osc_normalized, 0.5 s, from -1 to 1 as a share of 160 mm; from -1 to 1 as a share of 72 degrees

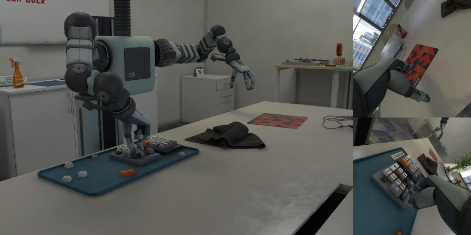R 481 -377 49, 0 1 -100, -1 100 1, 3, tips 13 28 105, 13 51 106, 6 37 56, -8 35 50. L 377 378 128, 1 0 -100, -100 8 -1, 77, tips 12 6 104, 17 -82 106, 4 -85 105, -11 -85 102. Base. Camera 1171 -1070 334, -61 77 -20, 78 62 -1

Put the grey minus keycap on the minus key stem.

[-0.004, 0.011, -0.036, 0.000, 0.000, -0.010, 1.00, 0.000, 0.000, 0.000, 0.000, 0.000, 0.000, 0.000, 0.000, 0.000, 0.000, 0.000, 0.000, 0.000, 0.000, 0.000, 0.000, 0.000, 0.000, -0.91, 0.000, 0.000, 0.000, 0.000, 0.000, 0.000, 0.000, 0.000, 0.000, 0.000, 0.000, 0.000, 0.000, 0.000, 0.000]
